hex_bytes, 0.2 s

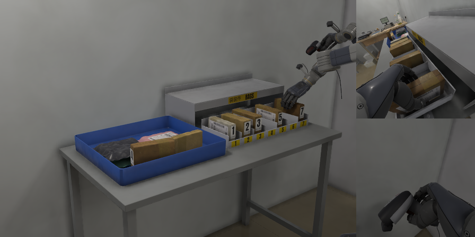R 788 302 2224, -45 77 46, 29 -36 89, 37, tips 15 17 124, 21 70 125, 4 70 125, -12 70 122, -28 67 109. L 568 562 2008, -22 94 27, 83 3 55, 55, tips 15 -10 125, 21 -80 125, 4 -78 125, -13 -78 121, -27 -79 110. Base. Camera 1461, 0 30 95, 100 1 0

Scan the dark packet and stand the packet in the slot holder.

800800800800800800C328008008008008008008008008008008008008008008008008008008008008006E77FC7EF800800800800800800800800800800800800800800800800
